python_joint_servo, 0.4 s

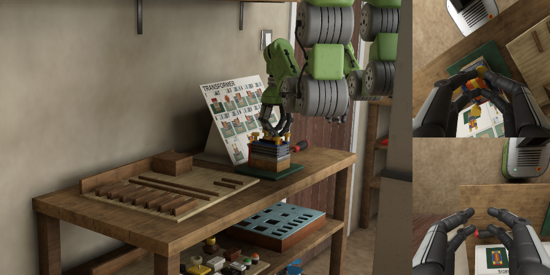R joints 51 -23 87 50 61 -149 -80, 333 -505 135, 0 0 -100, 0 100 0, 22, tips 18 -19 147, 18 19 147, -18 19 147, -18 -19 146. L joints -48 -6 76 43 60 -148 -15, 383 -135 141, 0 0 -100, 55 84 0, 9, tips 18 12 145, 18 -14 145, -18 -6 143, -18 6 143. Torso joints 762. Base. Camera -513 1476 536, 57 -79 -22, -81 -59 2
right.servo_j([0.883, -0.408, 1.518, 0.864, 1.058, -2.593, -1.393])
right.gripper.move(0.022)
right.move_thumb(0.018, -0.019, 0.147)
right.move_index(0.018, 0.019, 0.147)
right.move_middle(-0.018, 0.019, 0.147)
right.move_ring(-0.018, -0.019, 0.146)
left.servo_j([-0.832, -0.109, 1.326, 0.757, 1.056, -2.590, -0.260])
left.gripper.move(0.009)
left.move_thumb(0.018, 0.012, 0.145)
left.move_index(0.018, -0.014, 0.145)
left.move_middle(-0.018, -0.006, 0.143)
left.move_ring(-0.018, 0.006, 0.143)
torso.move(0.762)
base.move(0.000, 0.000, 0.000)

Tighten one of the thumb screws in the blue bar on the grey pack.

right.servo_j([0.881, -0.408, 1.518, 0.860, 1.052, -2.587, -1.397])
right.gripper.move(0.023)
right.move_thumb(0.018, -0.020, 0.146)
right.move_index(0.018, 0.020, 0.147)
right.move_ring(-0.018, -0.019, 0.147)
left.servo_j([-0.864, -0.116, 1.320, 0.768, 1.060, -2.593, -1.120])
left.gripper.move(0.000)
left.move_thumb(0.018, 0.004, 0.142)
left.move_index(0.018, -0.001, 0.140)
left.move_middle(-0.018, 0.002, 0.139)
left.move_ring(-0.018, -0.002, 0.140)
